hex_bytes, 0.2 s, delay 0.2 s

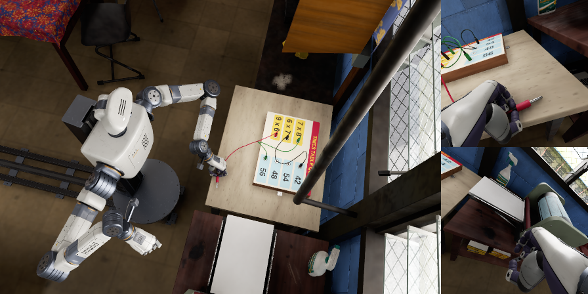R -242 1390 190, 0 100 0, 89 0 -46, 6, tips 17 32 107, 18 63 108, 6 43 74, -10 40 66, -21 39 60. L 34 1686 562, -3 94 -34, -100 0 9, 0, tips 18 -36 106, 19 -57 108, 6 -44 74, -10 -40 66, -21 -39 59. Base. Camera 1682, 3 92 40, 100 -3 0

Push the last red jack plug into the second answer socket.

800800800800800800EE1800800800800800800800800800800800800800800800800800800800800800FEE8037E57F28008008008008007F28007FF7F0800800800800800800
